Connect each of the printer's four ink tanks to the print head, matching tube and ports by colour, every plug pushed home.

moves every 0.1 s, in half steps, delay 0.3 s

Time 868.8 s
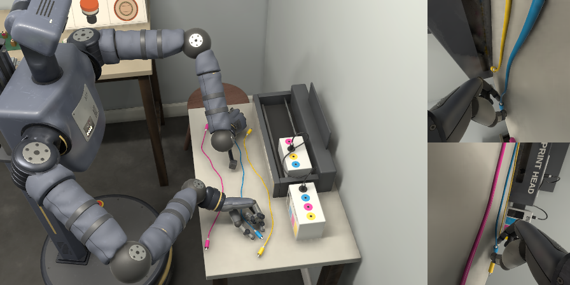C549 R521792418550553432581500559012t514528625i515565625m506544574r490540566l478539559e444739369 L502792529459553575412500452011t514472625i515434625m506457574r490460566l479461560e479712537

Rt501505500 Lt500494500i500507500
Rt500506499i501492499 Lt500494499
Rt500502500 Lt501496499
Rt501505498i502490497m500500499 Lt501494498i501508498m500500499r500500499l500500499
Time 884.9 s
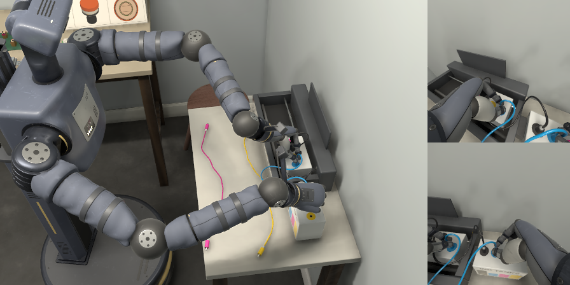C549 R556763431505585553599500490000t515538625i516555625m507544567r490542559l478541554e454734381 L553763464541585467438500422000t515463625i518447626m506456565r490458557l478459552e479709529

Rt499496500i499503500m500500502 Lt500504500i499495500m500500502l500500502
Rt500499500m500500502r500500502l500500501 Li499500500m500499501r500500502
Rm500500502 L498500500t500499500r500500501l500500502
Rm500500502 L492488504
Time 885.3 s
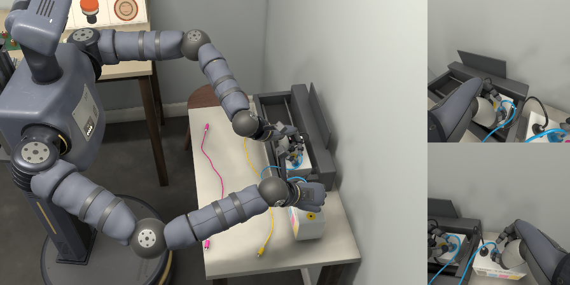C549 R556762431506585553599500490011t515528625i516566625m506543571r490540565l479539559e454734381 L553763464542585467438500422012t515472624i515434625m506457574r490460565l478460557e479709530

R498500500 L484474510502500500500
R498492496 L466462519508504504500l501500501e497464528
R496482490 L451456525514508506500e495454534
R492472484 L454464523520510510500
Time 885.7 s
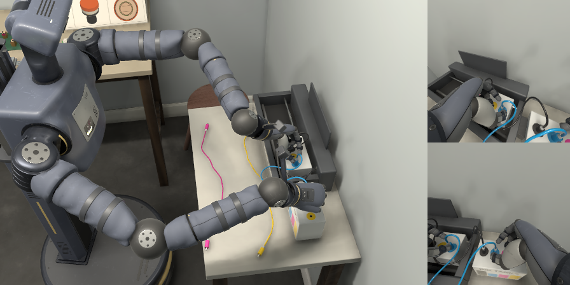C549 R556763431506585553599500490011t515528625i515565625m506543573r490540566l479539560e454734381 L552761464542585467438500422011t515472624i515434625m506456574r490460566l478460559e479708530

R488472482e492484478 L462476517528512515500
R484474480496500500500 L466486515532514517500
R480476482490500502500 L464490517532514515500
R474478485480500504500 L460492523532514515500
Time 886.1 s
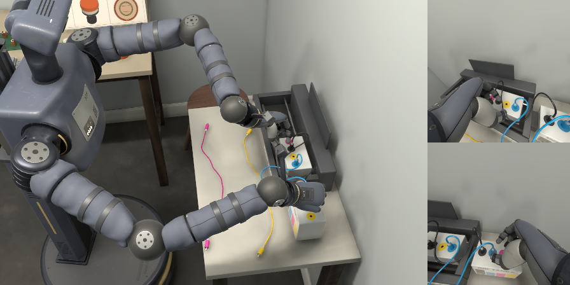C549 R555758429506585553599500490011t515528625i515565625m506543574r490540566l479539560e453733379 L542753470535590475433505426011t515472624i515434625m506456574r490460566l479460559e478700536

R472478489472500503500 L457496527532516517500
R468482489466500503500 L457498529530516517500e496478504
R462488491464500505500 L455502529530514515500e494474504
R458492491464502505500 L453506533532514515500
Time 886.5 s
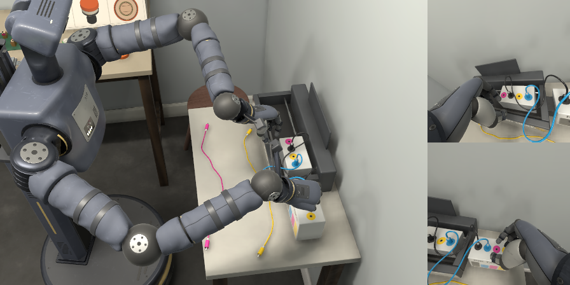C549 R550753424505590543599500490011t515528625i515565625m506543574r490540566l479539560e452729374 L533751475522597495424514436011t515472624i515434625m506456574r490460566l479460559e478695536

R456494491464502505500 L451508535532514515500
R452498491464500505500 L451510539530514515500
R448502493464500505500 L451514541530514515500
R444506493464500505500 L449520543532514517500e494482504
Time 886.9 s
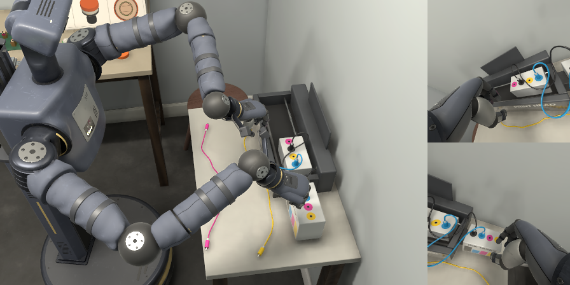C549 R542751421502598518599500488011t515528625i515565625m506543574r490540566l479539560e451723372 L523752482512598516416518449011t515472624i515434625m506456574r490460566l479460559e476690538

R442508493466500505500 L447522543532514517500e490468496
R440514493466500505500 L447524545532514515500e492474496
R438516493464500505500 L449526545532514515500
R436522495464500505500 L451530545530514515500
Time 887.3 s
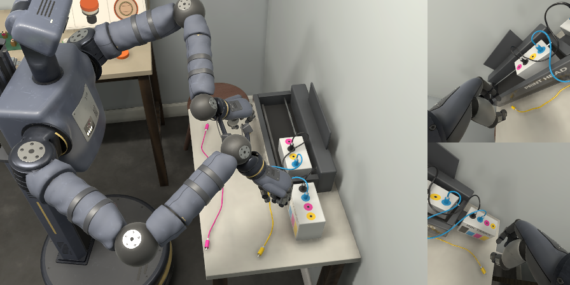C549 R530752418499600490599500488011t515528625i515565625m506543574r490540566l479539560e450719370 L511755492503593537409518463011t515472624i515434625m506456574r490460566l479460559e475687540

R436526495464502505500e504490504 L453534547530514517500
R436530495464502507500 L453538545532514517500
R438532497464500505500 L455540543532514515500
R440536497464500505500e512504516 L459542541530514515500
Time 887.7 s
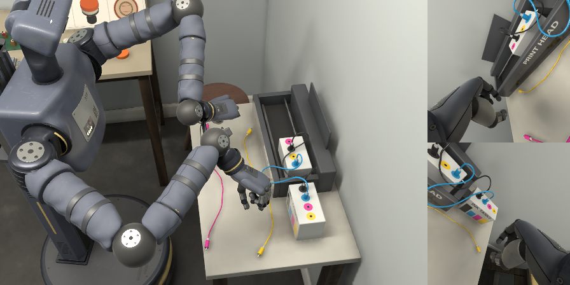C549 R516756416496593464599500488011t515528625i515565625m506543574r490540566l479539560e449718368 L500761503499582558404515478011t515472624i515434625m506456574r490460566l479460559e474684540

R440540497464500505500e518490524 L461544539530514515500
R444544497464502505500e523476530 L465548535528512515500
R446550499464502507500e529472543 L471550531524510512500e510546484
R450554499464502507500e537464559 L475556527516508508500
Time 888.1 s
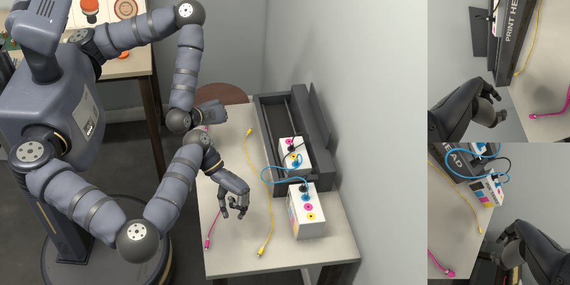C549 R502763414492580440599500487011t515528625i515565625m506543574r490540566l479539560e451718370 L491769513498566575401507491011t515472624i515434625m506456574r490460566l479460559e476688538

R456560499466500505500e539462571 L482558522508504504500
R464562495476500504500e529490559 L490544514
R472562495488502502500e515520534 L496528504
R484550498 L498514500
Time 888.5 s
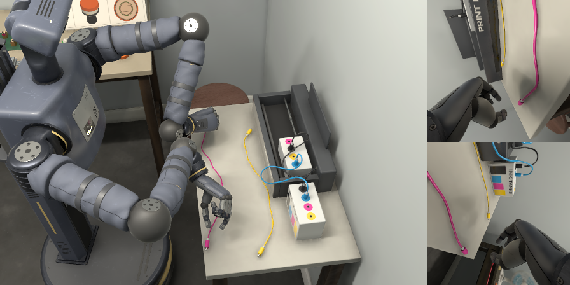C549 R491773412489560421599500487011t515528625i515565625m506543574r490540566l479539560e457712380 L484780520499553585400500499011t515472624i515434625m506456574r490460566l479460559e478697534

R494532500
R498514500
hold
hold
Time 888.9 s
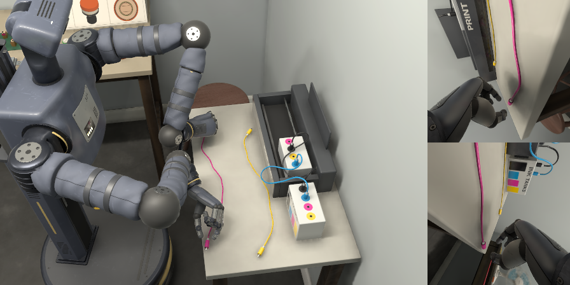C549 R486785411488553416599500486011t515528625i515565625m506543574r490540566l479539560e461713389 L484786522499552585400500499011t515472624i515434625m506456574r490460566l479460559e479703533

hold
R500500500
R500502500 L500502500
R500510500 L500510498
R500520500 L500520498
R500524500 L500524500
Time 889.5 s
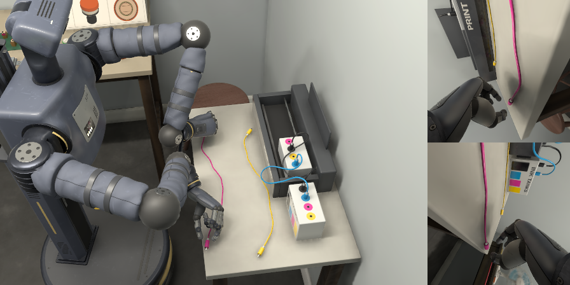C549 R485786411488553416599500486011t515528625i515565625m506543574r490540566l479539560e461715389 L484786522499553585400500499011t515472624i515434625m506456574r490460566l479460559e479703533

R500522500 L500522500
R498518502 L500518500
R498514500 L500514500
R500508500
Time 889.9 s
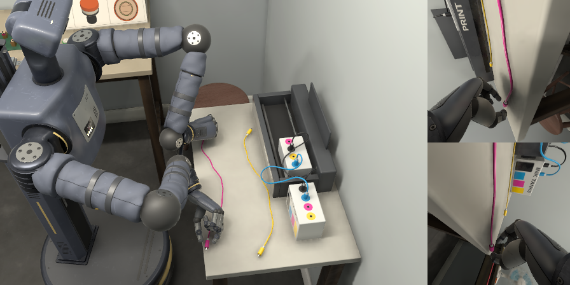C549 R485791411488553416599500486011t515528625i515565625m506543574r490540566l479539560e461718390 L484791522499553585400500499011t515472624i515434625m506456574r490460566l479460559e479706532

hold
hold
Rt500506500i501496500 Lt501496500i501504500
hold
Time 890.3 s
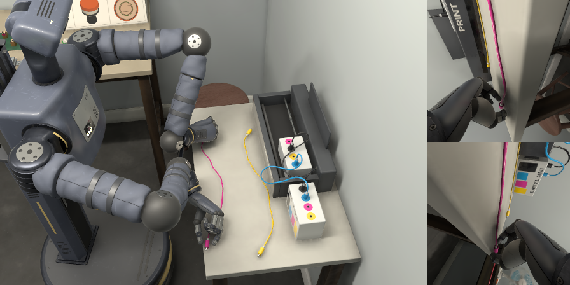C549 R485792412488553416599500486011t515528625i515565625m506543574r490540566l479539560e461719390 L484792522499553585400500499011t514472624i515434625m506456574r490460566l479460559e479708532

Rt500506500i501495500 Li501505500
Rt500506500i500494500 Lt500496500i500506500
Rt500506500i501493500 L498502500t500496500
Rt500506499i501493499 Li501507499
Ri501491499 Lt500496500i501508499
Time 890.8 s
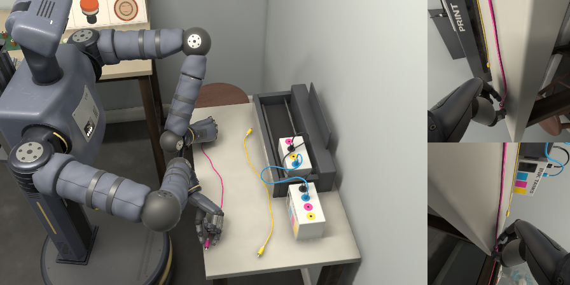C549 R485792412488553416599500486006t515533625i515564626m506543574r490540566l479539560e462719390 L484792522499553585400500499007t515468624i515436626m506456574r490460566l479460559e479708532

Ri501494499 Lt500496500i501508499
Rt501506498i502491497r500500499l500500499 Lt501500500i501504499
Rt501511496i502487495m500500497r500500497l500500497 Lt501496498i501508497m500500499r500500499l500500499
Rt501512496i502485495l501500497 Lt501491497i502512496m500500497r500500497l500500497
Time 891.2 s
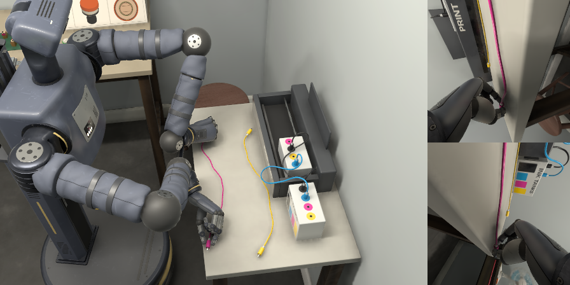C549 R486792412488553416599500486000t515537625i515561627m506543574r490540566l479539560e462719390 L484792521499553585400500499002t515465624i515439626m506456574r490460566l479460559e479708531

Rm500500497r500500497 Lt501490497i502513496
Rm500500497r500500497l501501498 Lt501490497m500500497r500500497
Rm500500497l500500498 Li502513496m500500497r500500497l501500498
Rm500500497r500500497l500500498 Lm500500497l501499498
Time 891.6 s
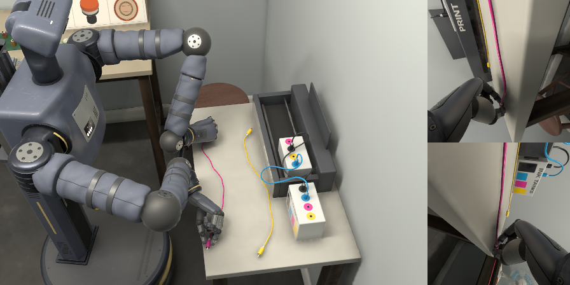C549 R486792412488553416599499486000t515538624i515560626m506543571r490540563l479539557e462719390 L484792521499553585400500499000t515464624i516441626m506456572r490460564l479460558e479708531

Rm500500497r500500497l500500498 Lm500500497r500500497l501499498
Lm500500497r500500497l500500498
R498494500t502514495i503483494m500500497r500501497l500501498 L500494500t501488496i503516494m500500497l500500498
R500480500m500500497l500501498 L500480498t501487496m500500497r500499497l500500498
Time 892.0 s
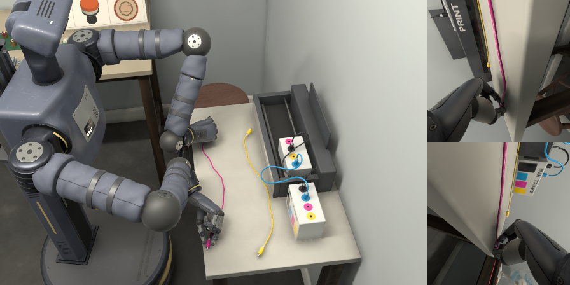C549 R486792412488553416599499486000t515538624i515560626m506544568r490540560l479540554e462719390 L484792521499553585400500499000t515463624i516441626m507456568r490460561l479460555e479708531

R506456500506500498500t502513496i503485495e496466486 L506456494494496498500t501488496i502514495m500500497l500499498
R512432502516502494500t501509498i502490497m500501498r499501499l500501498e493442474 L512434490484494494500t501492498i501509497m500500497
R520424502524504492500t501507498i501491497r499502499l500501499e487424470 L518424490476492492500t501494498i501507498m500500499r499499499
R526430499528506491500m500501500r499502500l500500501e479432460 L522430490472490489500r499498500
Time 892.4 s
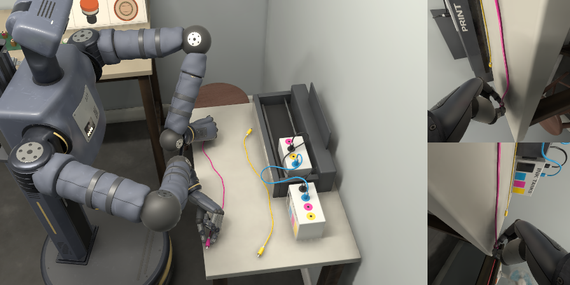C549 R486790412488554416599500486000t515538624i516559626m506544565r491541557l479541552e461718390 L484789521499553585400500499000t515464624i516442626m507456565r490460558l479460553e479706532

R532436497530506489500i501492497m500500501r500501501e473448455 L528438489470488487500t500493498m500500501l500500501
R536442497532506489500t501509497e469462451 L532444485468488487500m500500501
R540446497532506491500e469472455 L536446485468488487500
R544450497532506491500e471480461 L538450485468488487500
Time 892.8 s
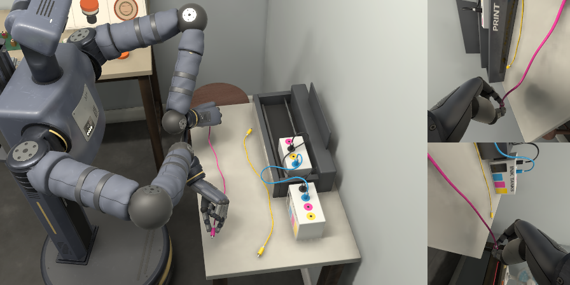C549 R491775412490569428598496483000t515537625i516559626m506545564r490543557l478542552e458704383 L488774518498568573401507491001t515464624i516442626m507455564r490458557l479459552e477694541

R548454497532506489500e473486465 L542454485468488487500
R550458495532506489500 L544460483468488487500
R552464495532506489500 L546464483470488487500
R552466495532506489500e483512474 L546466483470490487500e487492526
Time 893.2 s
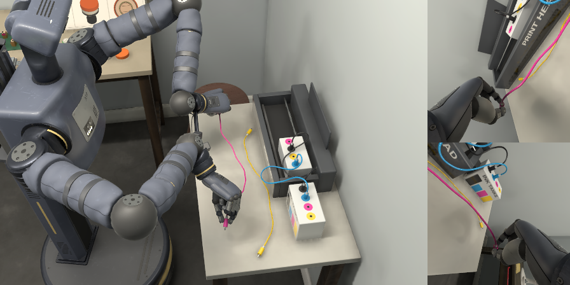C549 R500764412493585448597494477000t515537625i516560626m506545565r490543558l478541552e452697373 L496763514499584554403512480001t515464624i516442626m507456564r490457558l478459552e473686552

R552470497530506489500 L546470481468490487500e490494524
R552474497530506489500 L546474481468488487500
R554478499532506489500 L546478481468488487500
R554482499532506489500 L548482483468488487500
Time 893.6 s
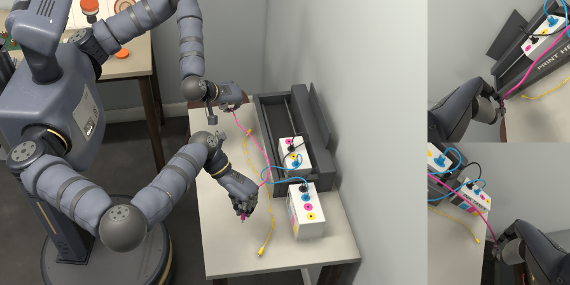C549 R512756412498595470595493470000t515537625i516560626m506545565r490543558l478541552e447697367 L507756509504594533406515468001t515464624i516442626m507456564r490457558l478459552e470684559

R552484499532506489500 L546484483468490487500
R550488501532506489500t501508498 L544488481468490487500
R548492503532506489500i501490497 L544492481468488487500e500514510
R548494501532506487500i501491498 L544496483468488487500e500514508
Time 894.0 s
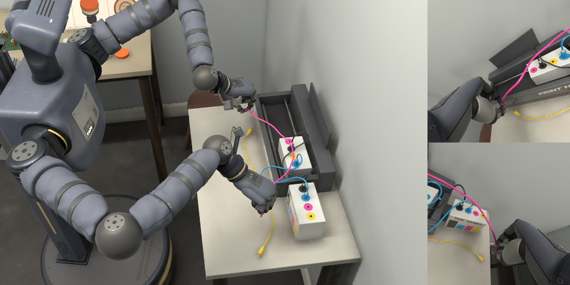C549 R525751413506600496593493463000t515537625i516560626m506545565r490543558l478541552e445701363 L519751504512599508412514455001t515464624i516442626m507456564r490457558l478459552e469686564

R546498501532506487500t501509497i501491497 L542498483468488485500e502520508
R542500503530506489500i501492498 L538500483468488485500e502524512
R540504507530506489500t501508497 L536504485468488487500e502526512
R538508509532506489500t501508498 L536508485468490487500e502526510
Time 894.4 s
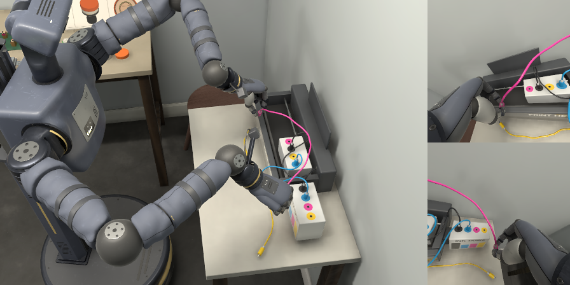C549 R535750414514597517591494458000t515537625i516559626m506545565r490543558l478541552e444704363 L528750499520597488417511446001t515464624i516442626m507456564r490457558l478459552e469689565

R544514511530506491500i502491497 L542514479470490489500e508528496
R554524517522504492500 L553524471476492492500e516532478
R555536525514502494500i501490497 L557536467486494494500e521532464
R547546529506502496500t501509497 L551546471494498496500t501492498i501508497e521534460
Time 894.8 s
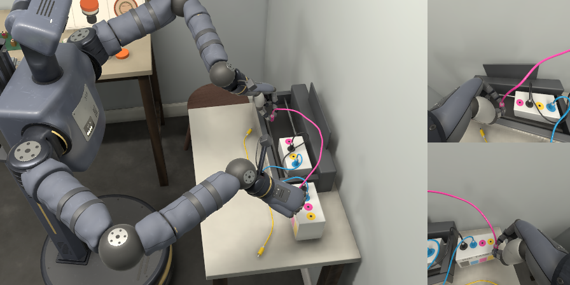C549 R544751417523589539588498453000t515537625i515560626m506545565r490543558l478541552e445710363 L537751495531589468423504437001t515464624i516442626m507455564r490457558l478459552e469694567

R532542523t501511497i501490497 L532542479t501491498i501510497e517524464
R514530514t502512496i502488496m500500499r500500499l500500499 L516530488t502489497i502511496m500500499r500500499l500500499e508514480
R504516506t501508497i501491497 L504518494t501491497i501510497e504510490
Lt501494498i501508498e502506496
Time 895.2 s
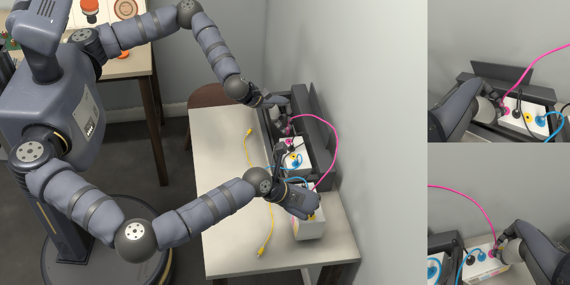C549 R556760423526585546588500452000t515537625i516559626m506545565r490543558l478541553e451717371 L549760488535585461425501434001t515464624i516442626m507455565r490457558l478459552e474702559

Rm500500501l501500500 Ll501500500
R498500500i501492498r500500501l501500501 Lm500500501r500500501l501500501
hold
hold
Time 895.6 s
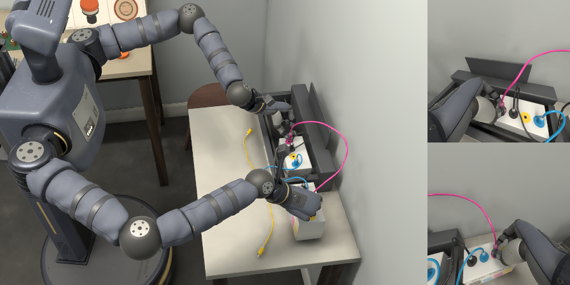C549 R557762424527585546587499452000t515537625i516559626m507545564r490542557l478541552e452718372 L550762487536585461425501434001t516464624i516441626m507455564r490458557l478459552e475704557

hold
hold
R500498500 L500498500
hold
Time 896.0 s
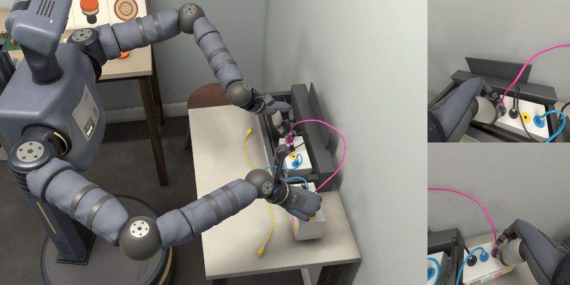C549 R556762424527585546587499452000t515537624i515560626m507545565r490542558l479541553e452718372 L550762487536585461425501434001t516464624i516442626m507455565r490458558l478459552e475704557

R500498500
hold
hold
hold
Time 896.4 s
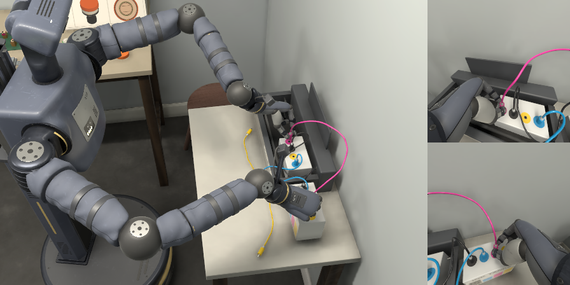C549 R557762424527585546587499452000t515537624i515560626m507545565r490542558l479541553e452718372 L550762487536585461425501434001t516464624i516442626m507455565r490458558l478459552e475704557

hold
R494502500500500492500t500508498i501490497 L498502502494500500500t499493498
R490506502498500486500 L498506504488500500500i501509497
R492510502498500490500i502490497r500500499 L498508504
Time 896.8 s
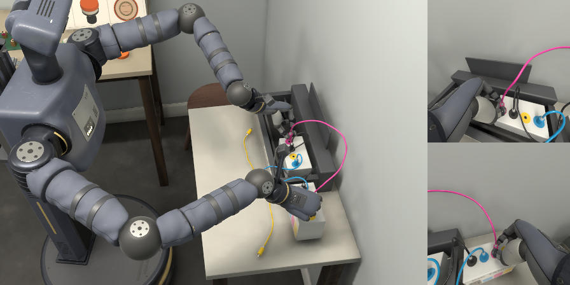C549 R557762424527585546587499452000t515537624i515560626m507545565r490542558l479541553e452718372 L550762487536585461425501434001t516464624i516442626m507455565r490458558l478459552e475704557

R498510500500500496500t501509498 L498510502496500500500t500492498r500500499
R500510500t501509497m500500499l500500499e500500500 L500510500
R500508500e500496500 L500508500
R500508500 L500508500t501491497m500500499l500500499
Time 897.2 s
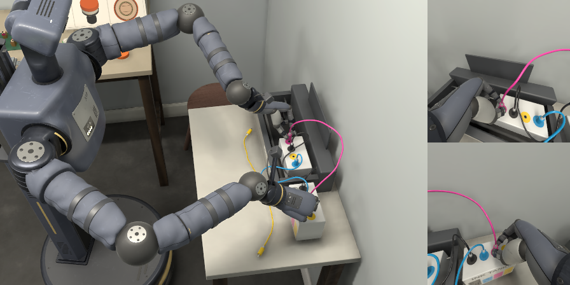C549 R555763424532583545587493452000t515537625i516559626m507545565r490542558l479541553e450720370 L549763487536583456425498434001t515464624i516442626m507455565r490458558l478459552e474705559

R500510500 L500510500t501489496i502511496r500499499
R500512500t500510497i501489496 L502512500t501488496i502512496
R502514500t501512496i502487495m500500499r500501499 L502514500t500487496i502514495m500500499
R502516500t501514496i502486495 L500516500t500485495i503516494r500500499l500499499
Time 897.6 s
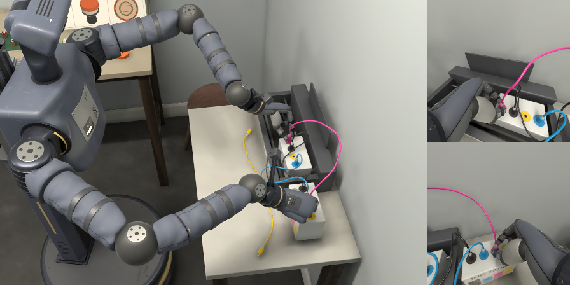C549 R555764424533583546587492452000t515537624i516559626m507545564r490542557l478541552e450720370 L549764487536582456425498434000t516464624i516442626m507455564r490458557l478459552e474706560

R502518502t501516495i503484495 L500518500t500484494i503517493
Rt500517494i502483494l500501499 L502518500
R502516500t500518494i502482493
Rt500517494 Li503516494
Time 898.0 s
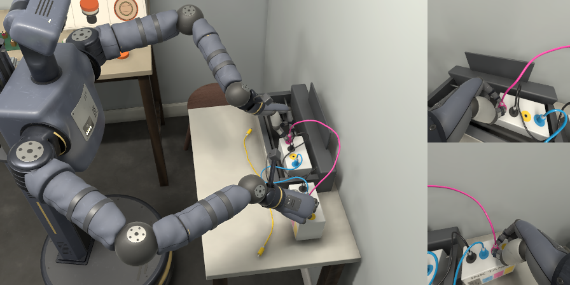C549 R555765424533582546587492452000t516537625i516559626m507545563r490543556l478541552e450720370 L549765487537582456425498434000t516464624i516442626m507455563r490457556l478458551e474707560

hold
hold
hold
R502512498 L502510500
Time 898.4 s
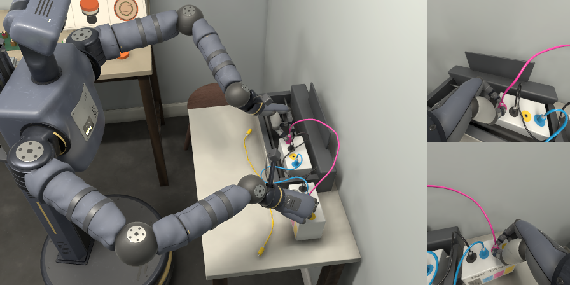C549 R555765424533582546587492452000t516538625i516558626m507545563r490543556l478542551e450721370 L549765487537582456425498434000t516464624i516443625m507455563r490457556l478458551e474707560

R504508498t500513495i502486495 L502506500t499488496i501512496
R504504500t500504499i501495499 L502504500t500496499i501504499
R504502500t500499500i500501500 L502502500t500501500i500499500
R502502500t500498500i500502500 L502502500t500502500i500498500
